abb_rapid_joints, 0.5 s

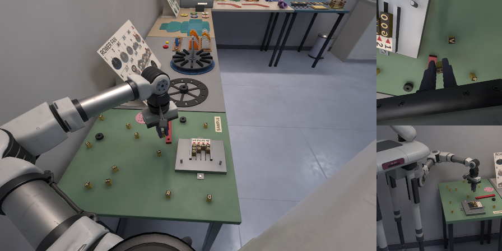R joints -33 98 88 113 82 89 103, 657 -179 85, 0 1 -100, 5 100 1, 13. Torso joints 580. Base. Camera 239 -41 573, 60 -35 -72, -51 -86 0
MoveAbsJ [-33.4,98.1,88.0,112.8,81.8,89.0,103.3], vmax, fine, tool0;
g_MoveTo 13.5;
Set_torso [579.9];
Set_base [0.0,0.0,0.0];

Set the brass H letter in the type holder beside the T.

MoveAbsJ [-20.8,98.0,87.2,121.8,81.3,88.4,108.2], vmax, fine, tool0;
g_MoveTo 9.8;
Set_base [-0.1,-0.1,0.0];
